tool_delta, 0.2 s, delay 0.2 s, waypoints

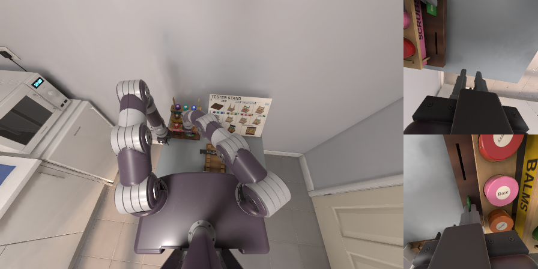R -86 873 504, 0 100 1, 10 -1 99, 3. L -235 818 410, 1 100 0, -10 0 -100, 22. Base. Head 0 60. Camera 925, 0 87 50, 100 0 0

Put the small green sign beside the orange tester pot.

R500500509500500500498 L500500499 B499500500
